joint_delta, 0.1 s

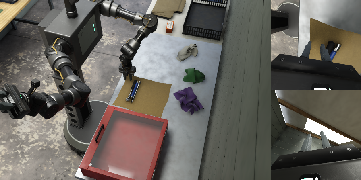R joints 98 37 46 68 -18 -5 74, 340 -852 903, 1 -57 82, -80 49 35, 30. L joints 83 5 -116 117 -69 -18 113, 352 67 37, 0 0 -100, 100 5 0, 31. Torso joints 842. Base. Camera 928 -1167 1545, -25 59 -77, 93 36 -3

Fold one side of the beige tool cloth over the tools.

R452544380505545556424500 L500500500500500500499500 B500500500
